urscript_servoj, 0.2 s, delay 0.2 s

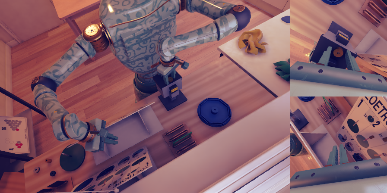R joints 88 72 -69 95 -106 98 -74, 517 -373 988, 17 38 -91, 91 -41 0, 8. L joints 106 12 -96 121 -123 101 96, 343 -4 929, 6 0 -100, 31 -95 2, 42. Torso joints 268. Base. Camera 777 -241 1609, -52 10 -85, 45 88 -17
servoj([1.5385, 1.2599, -1.1971, 1.6610, -1.8567, 1.7181, -1.2856]) # right
rq_move(238) # right
servoj([1.8424, 0.2029, -1.6767, 2.1165, -2.1514, 1.7685, 1.6817]) # left
rq_move(157) # left
set_torso([0.268])
set_base([0.000, 0.000, 0.0000])

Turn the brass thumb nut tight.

rq_move(235) # right
servoj([1.7327, 0.2078, -1.5872, 2.1161, -2.2884, 1.9328, 2.4594]) # left
